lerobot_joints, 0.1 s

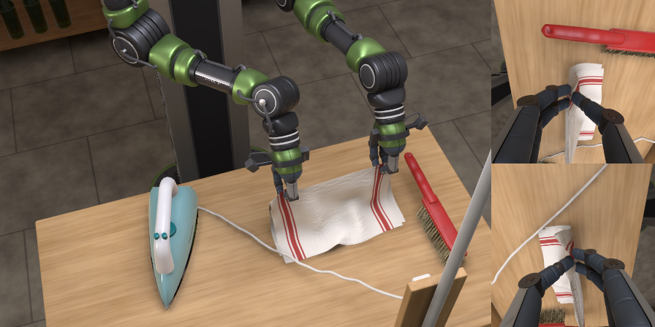R joints -40 9 88 -27 -66 -136, 492 63 130, 0 0 -100, -100 0 0, 0, tips 0 -6 144, 12 6 146, -12 7 145. L joints 11 -5 104 8 -60 167, 492 287 129, 0 0 -100, 100 -1 0, 0, tips 0 5 146, 12 -11 146, -12 -10 147. Torso joints 813. Camera 1277 -198 1299, -60 13 -79, 28 96 -5
{"right_j1.pos": -40.0, "right_j2.pos": 9.2, "right_j3.pos": 87.7, "right_j4.pos": -27.0, "right_j5.pos": -66.3, "right_j6.pos": -135.9, "right_grip.pos": 0, "right_thumb_x.pos": 0.0, "right_thumb_y.pos": -6.2, "right_thumb_z.pos": 144.1, "right_index_x.pos": 11.5, "right_index_y.pos": 5.8, "right_index_z.pos": 145.9, "right_middle_x.pos": -11.5, "right_middle_y.pos": 6.8, "right_middle_z.pos": 144.9, "left_j1.pos": 11.0, "left_j2.pos": -5.5, "left_j3.pos": 104.4, "left_j4.pos": 8.4, "left_j5.pos": -59.8, "left_j6.pos": 167.1, "left_grip.pos": 0, "left_thumb_x.pos": 0.0, "left_thumb_y.pos": 4.7, "left_thumb_z.pos": 146.0, "left_index_x.pos": 11.5, "left_index_y.pos": -11.0, "left_index_z.pos": 146.3, "left_middle_x.pos": -11.5, "left_middle_y.pos": -9.8, "left_middle_z.pos": 146.7, "t1.pos": 812.9}

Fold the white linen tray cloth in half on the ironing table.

{"right_j1.pos": -43.5, "right_j2.pos": 4.2, "right_j3.pos": 88.1, "right_j4.pos": -29.8, "right_j5.pos": -64.3, "right_j6.pos": -130.3, "right_grip.pos": 0, "right_thumb_x.pos": 0.0, "right_thumb_y.pos": 20.5, "right_thumb_z.pos": 127.0, "right_index_x.pos": 11.5, "right_index_y.pos": -15.5, "right_index_z.pos": 134.3, "right_middle_x.pos": -11.5, "right_middle_y.pos": -11.5, "right_middle_z.pos": 135.4, "left_j1.pos": 12.7, "left_j2.pos": -11.7, "left_j3.pos": 104.6, "left_j4.pos": 9.9, "left_j5.pos": -54.2, "left_j6.pos": 163.8, "left_grip.pos": 0, "left_thumb_x.pos": 0.0, "left_thumb_y.pos": -26.4, "left_thumb_z.pos": 124.8, "left_index_x.pos": 11.5, "left_index_y.pos": 12.1, "left_index_z.pos": 134.3, "left_middle_x.pos": -11.5, "left_middle_y.pos": 14.8, "left_middle_z.pos": 134.3, "t1.pos": 813.0}
